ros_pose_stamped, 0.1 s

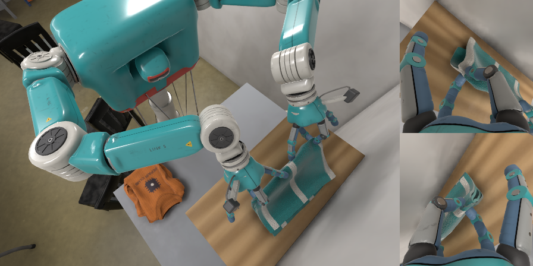R 645 -61 478, 63 2 -77, -77 13 -63, 3, tips 0 -11 122, 75 0 122, 0 5 118, -85 0 118. L 640 153 478, 64 3 -77, 76 -11 63, 2, tips 0 7 121, 75 0 122, 0 -8 120, -75 0 122. Base. Camera 619 -172 949, -36 22 -90, 64 77 -7
right_pose: {position: {x: 0.6454, y: -0.0614, z: 0.4780}, orientation: {x: -0.625, y: 0.704, z: -0.216, w: 0.258}}
right_gripper: {position: 0.0028}
right_thumb: {thumb_x: 0.0000, thumb_y: -0.0113, thumb_z: 0.1217}
right_index: {index_x: 0.0751, index_y: 0.0000, index_z: 0.1218}
right_middle: {middle_x: 0.0000, middle_y: 0.0049, middle_z: 0.1176}
right_ring: {ring_x: -0.0849, ring_y: 0.0000, ring_z: 0.1176}
left_pose: {position: {x: 0.6396, y: 0.1531, z: 0.4776}, orientation: {x: 0.698, y: 0.629, z: 0.263, w: 0.217}}
left_gripper: {position: 0.0017}
left_thumb: {thumb_x: 0.0000, thumb_y: 0.0069, thumb_z: 0.1209}
left_index: {index_x: 0.0752, index_y: 0.0000, index_z: 0.1217}
left_middle: {middle_x: 0.0000, middle_y: -0.0082, middle_z: 0.1205}
left_ring: {ring_x: -0.0753, ring_y: 0.0000, ring_z: 0.1215}
base: {forward: 0.0000, left: 0.0000, turn_left: 0.000}

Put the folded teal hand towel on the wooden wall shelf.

right_pose: {position: {x: 0.6325, y: -0.0625, z: 0.4673}, orientation: {x: -0.625, y: 0.707, z: -0.211, w: 0.255}}
right_gripper: {position: 0.0000}
right_thumb: {thumb_x: 0.0000, thumb_y: 0.0136, thumb_z: 0.1027}
right_index: {index_x: 0.0756, index_y: 0.0000, index_z: 0.1221}
right_middle: {middle_x: 0.0000, middle_y: -0.0219, middle_z: 0.0932}
right_ring: {ring_x: -0.0850, ring_y: 0.0000, ring_z: 0.1177}
left_pose: {position: {x: 0.6266, y: 0.1526, z: 0.4664}, orientation: {x: 0.701, y: 0.631, z: 0.258, w: 0.211}}
left_gripper: {position: 0.0000}
left_thumb: {thumb_x: 0.0000, thumb_y: -0.0179, thumb_z: 0.1001}
left_index: {index_x: 0.0753, index_y: 0.0000, index_z: 0.1217}
left_middle: {middle_x: 0.0000, middle_y: 0.0247, middle_z: 0.0900}
left_ring: {ring_x: -0.0757, ring_y: 0.0000, ring_z: 0.1214}
